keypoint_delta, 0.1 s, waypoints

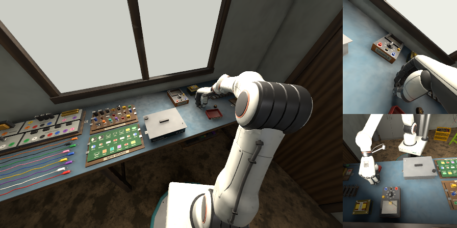R 223 584 664, 0 100 0, -37 0 93, 15, tips 22 44 177, 34 80 178, 9 82 178, -13 58 84, -30 58 76. Base. Head 4 45. Camera 606, 0 71 70, 100 0 0

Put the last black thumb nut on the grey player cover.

R494455492495500515506500489t501513496i499495498m499493497r499501496l500501496 B500500500 E505499
